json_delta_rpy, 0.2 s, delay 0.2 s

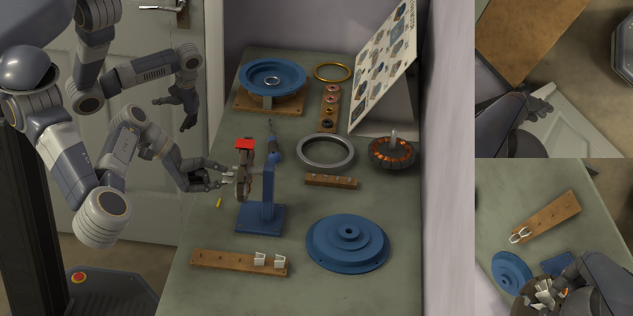R 446 -102 964, 97 24 -10, -4 -26 -97, 7, tips 16 30 125, 16 59 126, 7 45 66, -10 41 59, -22 40 54. L 188 423 743, -71 19 -68, -69 1 73, 96, tips 15 12 123, 21 -106 124, 4 -106 125, -12 -107 122, -28 -104 102. Base. Camera 719 -1451 2082, -14 78 -61, 99 17 0

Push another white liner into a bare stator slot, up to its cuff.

{"right": {"position": {"x": 3.7, "y": -0.5, "z": -1.0}, "rotation": {"roll": -0.8, "pitch": -0.1, "yaw": 0.5}, "grip": 0.00, "thumb": {"thumb_x": 0.0, "thumb_y": 2.0, "thumb_z": 0.0}, "index": {"index_x": 1.0, "index_y": -1.0, "index_z": 0.0}, "middle": {"middle_x": 0.0, "middle_y": 0.0, "middle_z": -1.9}, "ring": {"ring_x": -0.9, "ring_y": 1.3, "ring_z": -2.6}, "little": {"little_x": -0.3, "little_y": 1.0, "little_z": -1.9}}}
